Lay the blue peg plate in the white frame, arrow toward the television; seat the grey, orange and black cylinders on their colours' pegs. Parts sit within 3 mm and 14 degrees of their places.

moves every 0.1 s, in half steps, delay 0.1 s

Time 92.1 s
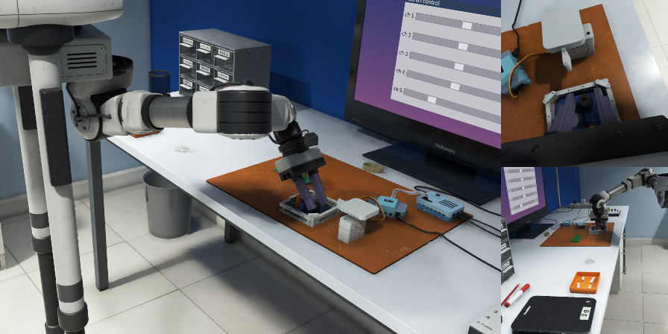C523 R549646542541579453424501435032e502574486

R490430513500500500538
R476416529
R466414540
R466432540
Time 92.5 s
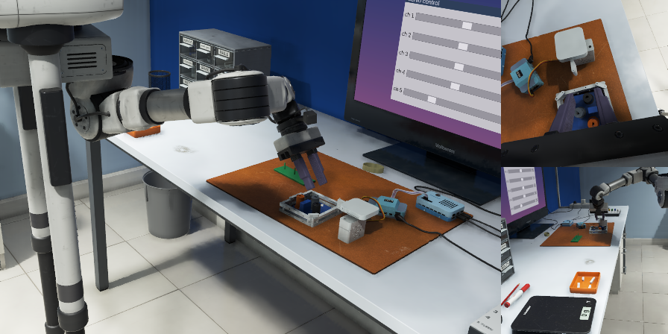C523 R544630548541579454424501435033e501566489

R474458530
R486480516
hold
hold
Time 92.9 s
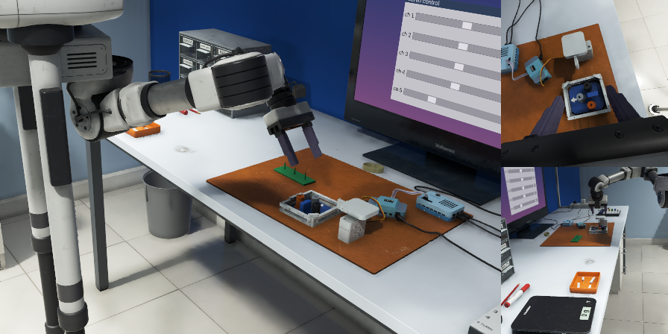C523 R541624552541579453424501435070e502563491

hold
hold
hold
hold
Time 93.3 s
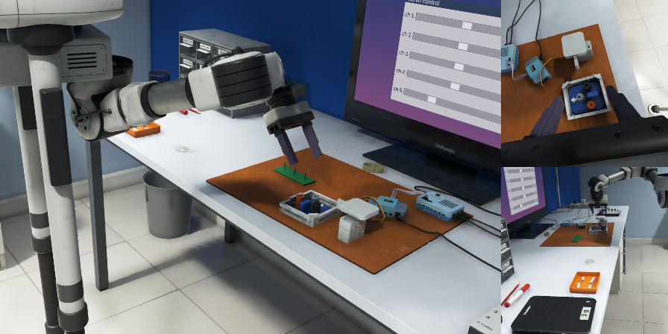C523 R541624552541579453424501435070e502563491

hold
hold
hold
hold
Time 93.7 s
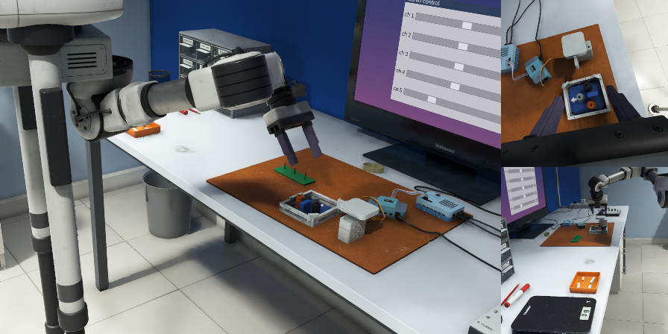C523 R541624552541579453424501435070e502563491

done
